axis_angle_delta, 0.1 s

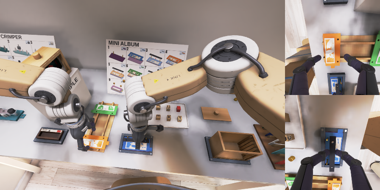R 302 1 48, 0 2 -100, -99 13 0, 12, tips 0 -15 146, 0 14 147. L 316 205 68, 0 0 -100, 99 -14 0, 61, tips 0 39 146, 0 -39 147. Base. Camera 93 -2 609, 63 -3 -77, -5 -100 0

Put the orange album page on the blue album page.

right position: 0.0 0.0 0.0; gripper: 0.0; thumb: 0.0 0.6 -0.2; index: 0.0 -0.8 -0.3
left position: -0.1 0.0 -1.6; rotation: 0.67 0.10 -0.73 0.7; thumb: 0.0 0.0 0.0; index: 0.0 0.0 0.0
base: 0.0 0.0 0.0
